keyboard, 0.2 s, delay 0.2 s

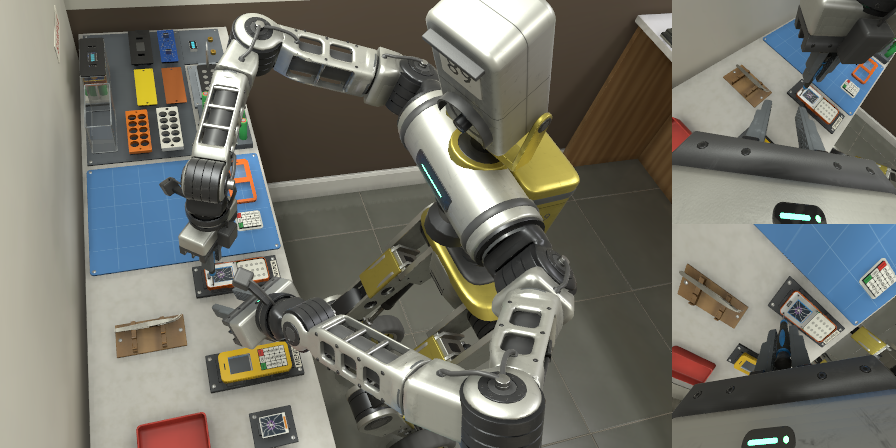R -110 900 604, 0 100 0, 38 0 93, 16. L -65 867 500, -58 64 50, 66 0 76, 34. Base. Camera 1006, 10 78 61, 99 -12 0

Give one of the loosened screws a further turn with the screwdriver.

R> w1 q25 x15
